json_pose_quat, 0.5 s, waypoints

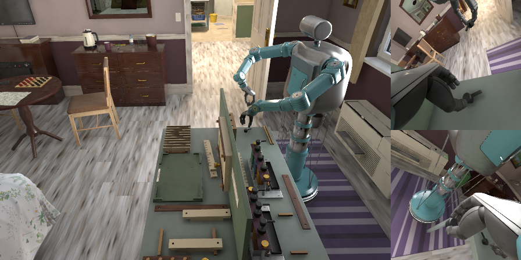R 369 -210 97, 3 -4 -100, -71 70 -5, 22, tips 15 27 124, 21 63 125, 4 64 126. L 476 27 51, 0 0 -100, -37 93 0, 39, tips 15 -20 124, 21 -74 125, 4 -74 126. Base. Camera 1141 1562 1050, -16 -83 -54, -98 20 -2
{"right": {"position": [0.369, -0.210, 0.097], "rotation": [0.009, -0.385, 0.922, -0.024], "gripper": 0.022, "thumb": [0.015, 0.027, 0.124], "index": [0.021, 0.063, 0.125], "middle": [0.004, 0.064, 0.126]}, "left": {"position": [0.476, 0.027, 0.051], "rotation": [0.000, 0.188, -0.982, 0.000], "gripper": 0.039, "thumb": [0.015, -0.020, 0.124], "index": [0.021, -0.074, 0.125], "middle": [0.004, -0.074, 0.126]}, "base": [0.000, 0.000, 0.000]}

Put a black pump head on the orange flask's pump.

{"right": {"gripper": 0.007, "thumb": [0.015, 0.032, 0.123], "index": [0.021, 0.061, 0.124], "middle": [0.004, 0.061, 0.125]}, "left": {"position": [0.474, 0.028, 0.012], "rotation": [-0.002, 0.207, -0.978, 0.002], "index": [0.021, -0.074, 0.126]}}
